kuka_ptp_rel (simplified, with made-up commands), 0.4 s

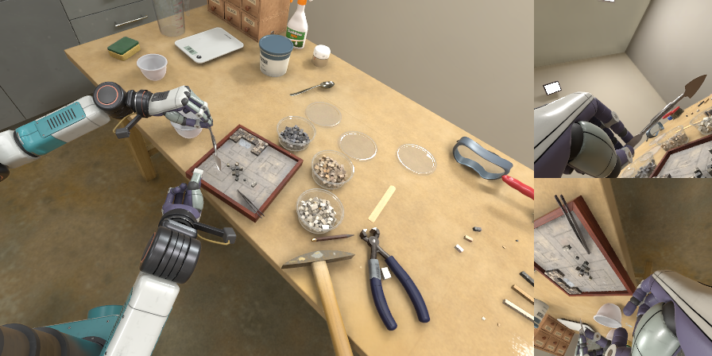R joints 34 5 -51 100 56 -56 163, 443 252 123, 23 96 17, -16 20 -97, 4, tips 17 31 104, 18 65 105, 6 36 85, -8 31 77, -18 32 67. L joints -14 25 33 112 99 -34 -59, 470 407 123, 78 -20 -59, -59 9 -80, 0, tips 15 -44 120, 22 -58 121, 4 -52 122, -8 -29 64, -17 -31 56. Torso joints 351. Camera 477 -132 635, 18 56 -81, 98 -18 9

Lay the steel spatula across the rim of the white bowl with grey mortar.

R: PTP_REL {A1 -3.91, A2 1.27, A3 1.11, A4 8.90, A5 -14.62, A6 -8.29, A7 8.32}
R: GRIP(4.6)
R: SET_middle({middle_x 0.0, middle_y 0.0, middle_z 1.1})
L: PTP_REL {A1 -6.25, A2 3.40, A3 3.53, A4 3.10, A5 -11.95, A6 4.72, A7 14.61}
